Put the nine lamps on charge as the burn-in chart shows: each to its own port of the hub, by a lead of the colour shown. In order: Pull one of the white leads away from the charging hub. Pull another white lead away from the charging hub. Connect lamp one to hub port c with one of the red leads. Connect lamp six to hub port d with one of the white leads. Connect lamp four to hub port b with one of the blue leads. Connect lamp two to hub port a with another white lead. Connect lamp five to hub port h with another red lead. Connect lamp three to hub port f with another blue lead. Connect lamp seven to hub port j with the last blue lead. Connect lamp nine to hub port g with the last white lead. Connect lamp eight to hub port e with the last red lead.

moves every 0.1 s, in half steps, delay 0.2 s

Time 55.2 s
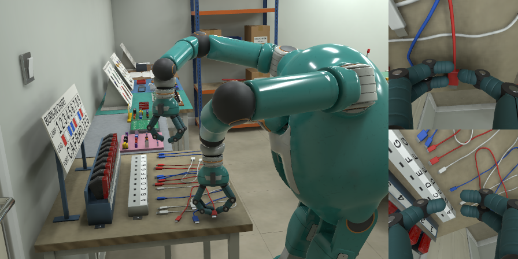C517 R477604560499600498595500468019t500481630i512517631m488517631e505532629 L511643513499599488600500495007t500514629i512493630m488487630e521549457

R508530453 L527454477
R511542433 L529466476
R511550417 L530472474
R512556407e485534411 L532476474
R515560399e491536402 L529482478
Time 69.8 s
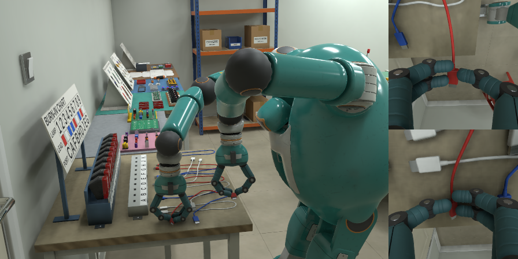C517 R482648509500600498600500509002t500489628i512506631m488510631e507566577 L524626506501599487600500503007t500513630i512492632m488487632e528532449

Rt500492501i500511500m500507499
Rt500491502i500511501m500508500
Rt500495501i500506501m500504501
Rt500499500i500502500
hold
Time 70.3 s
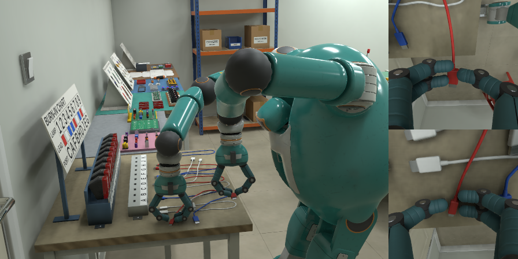C517 R482648509500600498600500509016t500483629i512516630m488516630e507566577 L524626506501599487600500503007t500513630i512492632m488487632e528532448

Ri500499500
hold
R500502500
R500506500
R500508498
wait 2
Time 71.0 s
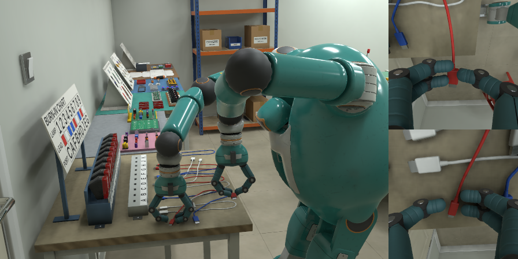C517 R482649509500600498600500509019t500482629i512517630m488518631e507567577 L524626506501599487600500503007t500513630i512492632m488487632e528532449

R500502500500502500500
R500502500500518500500
R498502498500534500500i500501501
R498502498500538500500
R500500498500536500500
